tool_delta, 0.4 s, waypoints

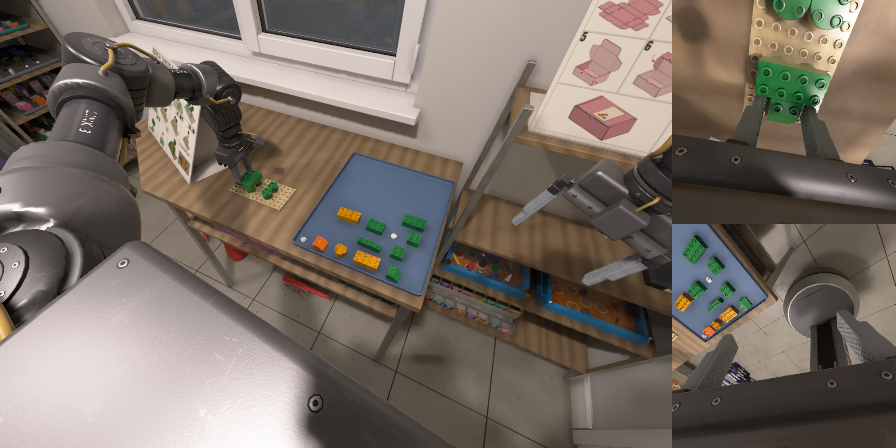R 325 335 218, -21 98 6, 64 18 -75, 110. L -289 576 640, 0 100 0, -44 0 -90, 39. Camera 620, 0 79 61, 100 0 0

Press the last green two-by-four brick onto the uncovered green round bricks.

R500500500 L500500494500501499501
